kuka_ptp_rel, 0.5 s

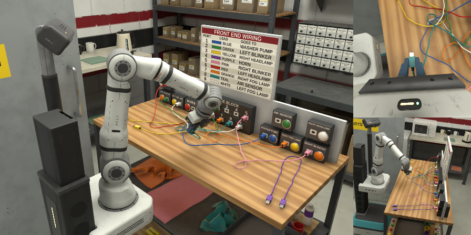R joints 30 2 118 31 77 -125, 414 -77 122, 7 55 -83, 99 -13 0, 17. Torso joints 362. Base. Camera -522 -926 748, 64 65 -41, 71 -70 0

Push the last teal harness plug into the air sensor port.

PTP_REL {A1 5.35, A2 1.86, A3 -3.82, A4 2.99, A5 -3.43, A6 9.70}
GRIP(0.0)
